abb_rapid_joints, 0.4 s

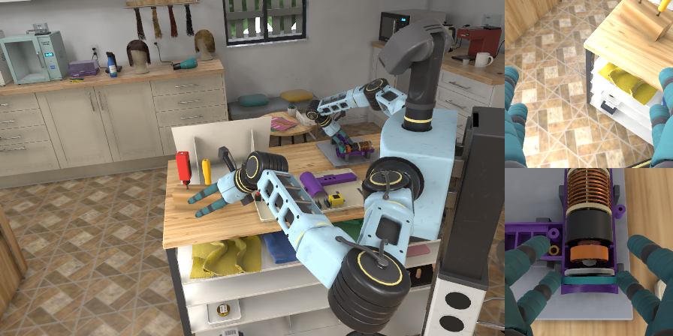R joints 99 63 -129 58 -98 95 47, 379 -634 99, -51 -40 -76, -61 79 0, 63, tips 19 -40 131, 19 40 131, -19 32 132, -19 -33 132. L joints 80 99 -62 139 -99 52 -60, 463 276 316, 75 -25 -61, -32 -95 0, 112, tips 19 66 131, 19 -66 131, -19 -66 131, -19 66 131. Torso joints 686. Base. Camera 3 915 793, 43 -77 -46, -89 -46 -6
T_ROB_R: MoveAbsJ [99.0,62.5,-129.0,57.9,-97.6,95.3,46.8], vmax, fine, tool0;
T_ROB_R: g_MoveTo 63.0;
T_ROB_R: Set_thumb [18.6,-39.7,130.8];
T_ROB_R: Set_index [18.6,39.5,130.8];
T_ROB_R: Set_middle [-18.6,32.4,131.7];
T_ROB_R: Set_ring [-18.6,-32.8,131.7];
T_ROB_L: MoveAbsJ [79.6,99.2,-62.5,139.4,-99.3,52.0,-60.2], vmax, fine, tool0;
T_ROB_L: g_MoveTo 111.7;
T_ROB_L: Set_thumb [18.6,66.0,131.1];
T_ROB_L: Set_index [18.6,-66.1,131.0];
T_ROB_L: Set_middle [-18.6,-66.1,131.0];
T_ROB_L: Set_ring [-18.6,66.1,131.0];
Set_torso [686.2];
Set_base [0.0,0.0,0.0];

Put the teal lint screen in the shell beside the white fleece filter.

T_ROB_R: MoveAbsJ [98.4,62.2,-129.0,57.7,-97.4,94.9,47.0], vmax, fine, tool0;
T_ROB_R: g_MoveTo 63.1;
T_ROB_R: Set_thumb [18.6,-39.2,131.0];
T_ROB_R: Set_index [18.6,39.4,130.6];
T_ROB_R: Set_middle [-18.6,17.9,128.9];
T_ROB_R: Set_ring [-18.6,-18.7,129.3];
T_ROB_L: Set_thumb [18.6,66.1,131.0];
T_ROB_L: Set_ring [-18.6,66.2,131.0];
